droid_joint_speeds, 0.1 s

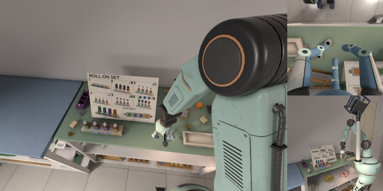R joints -23 30 132 -6 14 -31, 319 143 876, -1 0 -100, 49 87 0, 43, tips 0 -30 147, 26 15 146, -25 15 146. Torso joints 316. Base. Camera 44 218 1562, 62 7 -78, 11 -99 0

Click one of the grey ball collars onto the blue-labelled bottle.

[0.21, 0.06, 0.12, -0.05, -0.19, -0.16, 0.69, 0.000, 0.000, 0.000, 0.000, 0.000, 0.000, 0.000, 0.000, 0.000, 0.000, 0.000, 0.000, 0.00]
